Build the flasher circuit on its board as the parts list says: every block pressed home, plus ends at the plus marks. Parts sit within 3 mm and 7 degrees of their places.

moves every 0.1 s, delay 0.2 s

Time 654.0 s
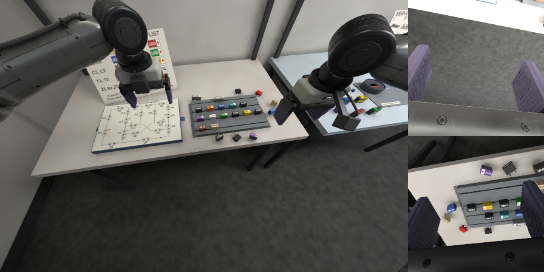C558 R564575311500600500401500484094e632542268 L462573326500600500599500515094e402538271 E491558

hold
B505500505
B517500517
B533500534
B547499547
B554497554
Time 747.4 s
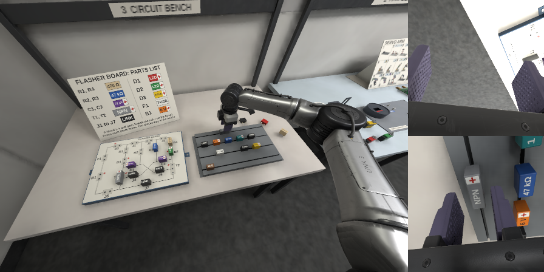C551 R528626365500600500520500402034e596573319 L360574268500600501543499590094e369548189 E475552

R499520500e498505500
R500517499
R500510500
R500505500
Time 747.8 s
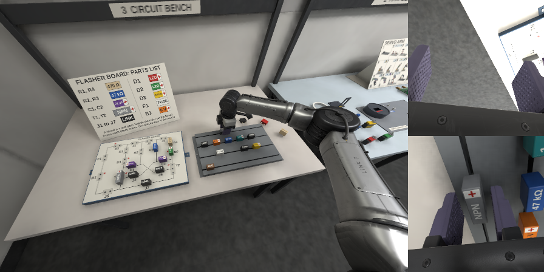C551 R528634365500600500519500402028e595575319 L360574268500600501543500590094e369548189 E475552

R499501500500500500472
hold
R500500500
hold
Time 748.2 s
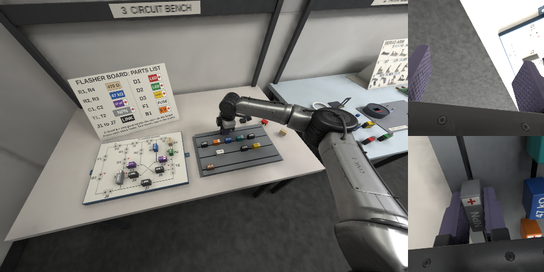C552 R528638364500600500520500402018e595579318 L360577266500600501543500591094e370551187 E475552

R500499500
R500494500
R499486499
R494474495
R486467489500497500500
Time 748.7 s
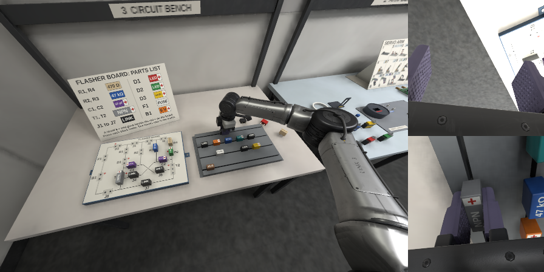C552 R528637364500600500520500402017e595578318 L360577266500600501542500591094e370551187 E475552

R473472477500485500500
R460484467500472499500e481490506
R452494460500461499500e473494507
R449498458500456500500e468497507
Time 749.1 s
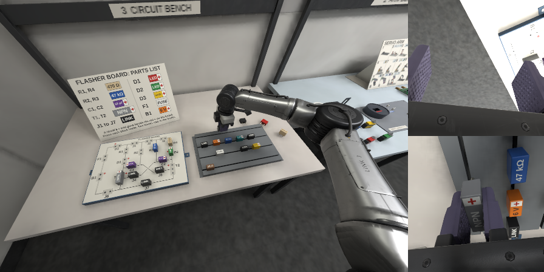C552 R520625357500600500533500406017e591573319 L360577266500600501543499591094e370551187 E475552

R449500457499455500500
R448500457499455500500
R448500457499455500500
R448500457500455501500e455500502
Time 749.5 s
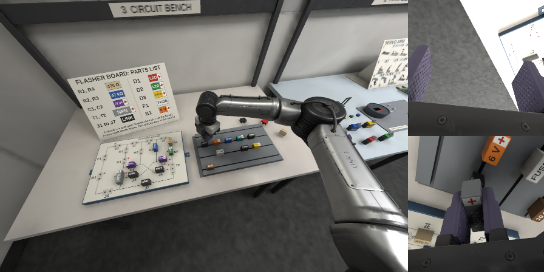C551 R502621343500600501577500436017e580569323 L360574268500600501543499590094e369548189 E475552

R451501459500457501500e455498500
R455502462500462500500
R462509468500474500500
R469516474500486500500
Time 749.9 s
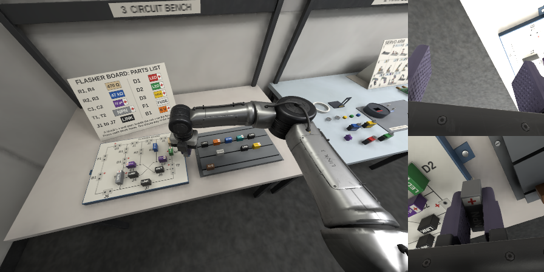C551 R480621326500600500600500495017e562570324 L360574268500600501543500590094e369548189 E475552

R482519484
R492515493
R499509499
hold
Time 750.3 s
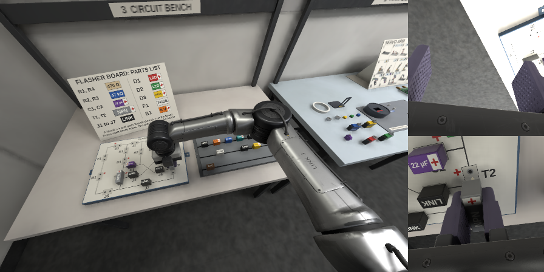C551 R467627315501600500598499521017e548573322 L360574268500600501543500590094e369548189 E475552

hold
hold
R500501500
R500503500499500500500
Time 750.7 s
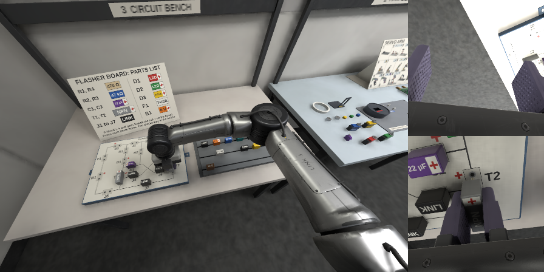C551 R467629314500600500598500520017e548574322 L360574268500600501543500590094e369548189 E475552

R500505500
R500506500
R500506500
R500506500
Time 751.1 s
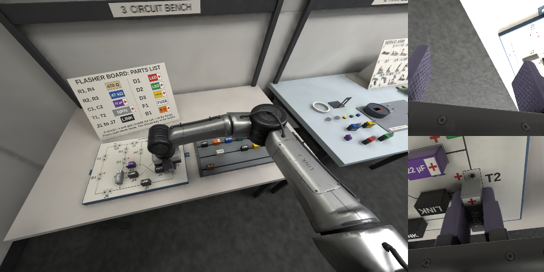C551 R467630314500600500598500520017e548576322 L360574268500600501543500590094e369548189 E475552

R500506500
R500507500
R500506500
R500506500
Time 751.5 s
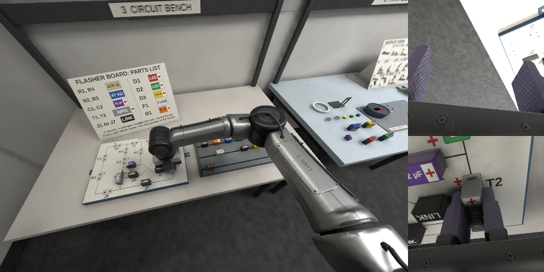C551 R467633314500600500598500520017e548577321 L360574268500600501543499590094e369548189 E475552

R500506500
R500508500
R500510499
R500513499
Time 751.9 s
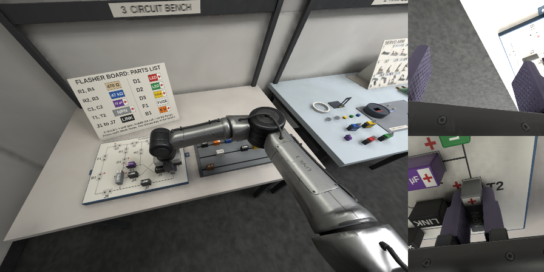C551 R467634315500600500598500520017e547578321 L360574268500600501543499590094e369548189 E475552

hold
hold
R500506499499500500510
R500501499
R500500499
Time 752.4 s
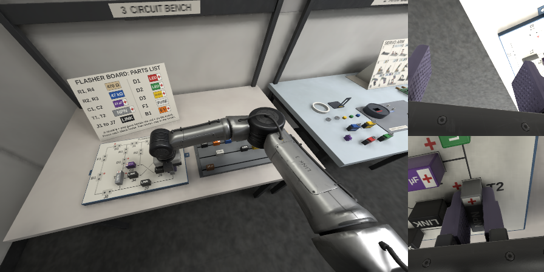C551 R467634314500600500598500520017e547578321 L360574268500600501543499590094e369548189 E475552

hold
hold
R500499501
R500494501e499494500
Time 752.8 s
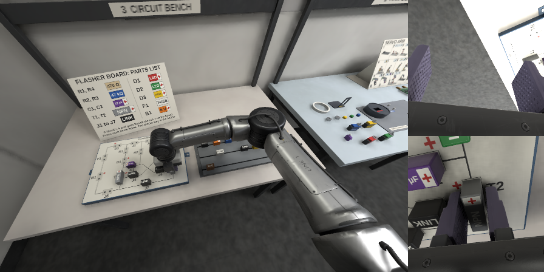C551 R467634314500600500598500520027e548578321 L360574268500600501543500590094e369548189 E475552

R500488500e501488501
R500478500e500486501
R500473500e500485501
R500474500501500500500e502484501
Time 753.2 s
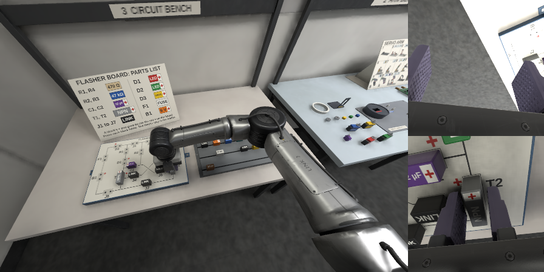C552 R467634313500600499598500521027e548578320 L360577266500600501543500591094e370551187 E475552

R500483500e501490501
R500491500e501495501
R500497500e499499499
hold
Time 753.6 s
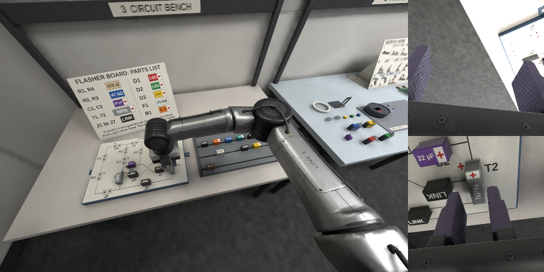C551 R467621314500600500598500520027e548569322 L360573268500600501543499590094e369548189 E475552

hold
hold
hold
B500500503
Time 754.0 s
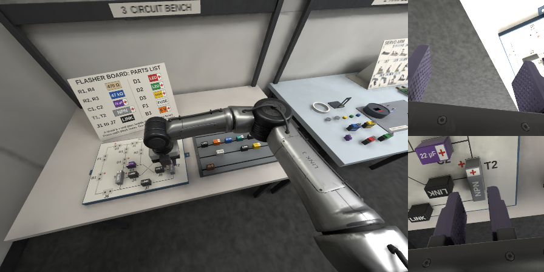C551 R467622314500600500598500520027e548570322 L360574268500600501543500590094e369548189 E475552

B500500511
B500500524
B500500537
B500500549
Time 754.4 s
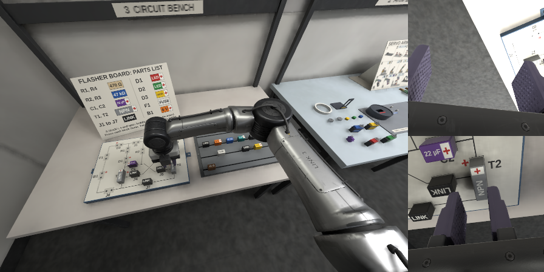C551 R466622314500600500598500521027e548570322 L359574267500600501542499591094e369548189 E475552

B500500559
B500500568
B500500574
B500500578
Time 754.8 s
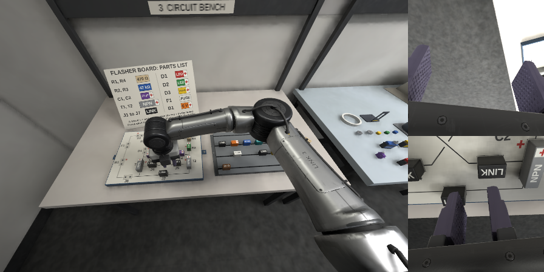C552 R460620315500600500596500526027e540569327 L356572262500600501538499593094e370547184 E475552

B500500580
B500500580
B500500577
B500501572
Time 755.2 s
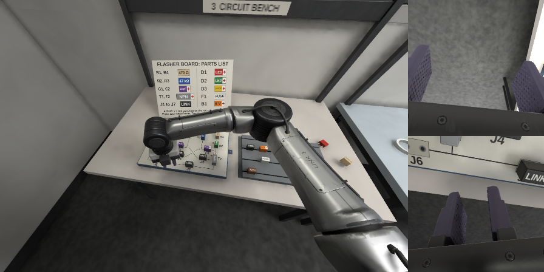C552 R456625306500600500596500526027e537573318 L352577253500600501538499593094e366551175 E475552

B500501564
B500500555
B500499544
B500500532
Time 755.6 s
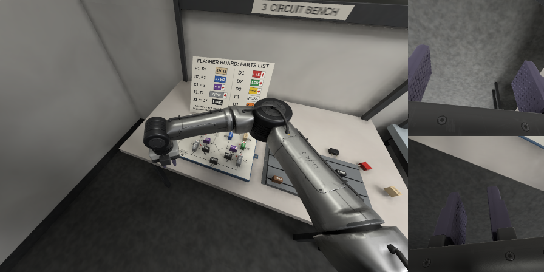C551 R465621310500600500597500526027e546569322 L360573258500600501538499592094e374547180 E475552

B500500519
hold
hold
hold
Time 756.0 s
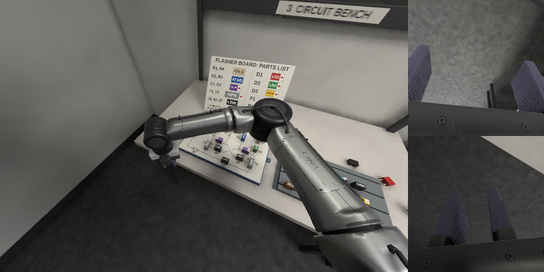C552 R465625312500600500598500522027e547573321 L359577265500600501542499591094e369551186 E475552

hold
hold
hold
hold
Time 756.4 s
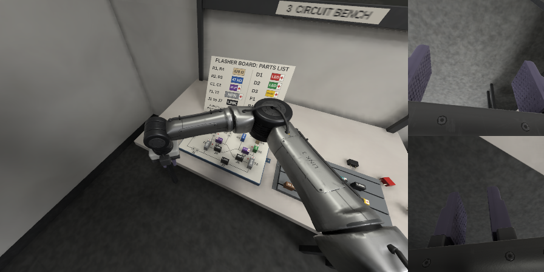C552 R466625312500600500598500521027e547573320 L359577265500600501542500591094e369551186 E475552

R507500500500500500507
R515500499500501500500
R530500499500505500500
R543500499500509500500
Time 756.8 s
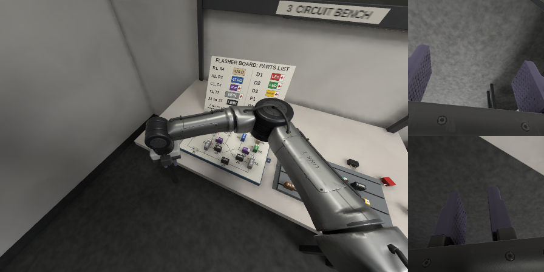C552 R468625312500600500598500521027e548573321 L359577265500600501542500591094e369551186 E475552

R555500499500517500500
R563500498500524500500e562497501
R568501497500528500500
R570501497499529499500
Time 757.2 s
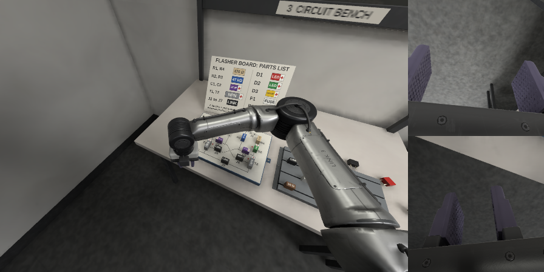C552 R486625312500600500600500504034e564573322 L359577265500600501542499591094e369551186 E475552

R570501497499529499500
R570500497500530499500
R570500497500530500500
R570500497500530500500e569497465
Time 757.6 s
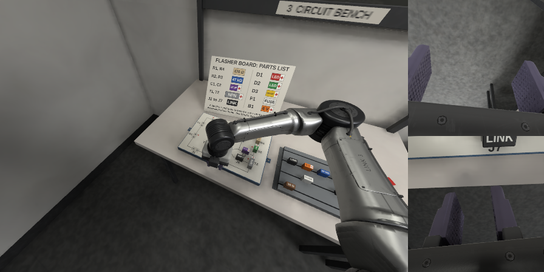C552 R518625311500600500591500458034e600573316 L359577265500600501542499591094e369551186 E475552

R569500496499530499500
R569500496499530499500
R569500494500529499500
R570500492500529500500
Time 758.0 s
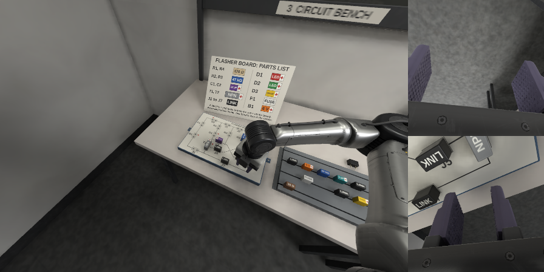C552 R547625309500600500565500424034e628573300 L359577265500600501542499591094e369551186 E475552

R569500490500529500500
R568500489500530500500
R567500487500529499500
R567501484499529499500e528502424 Le500500500
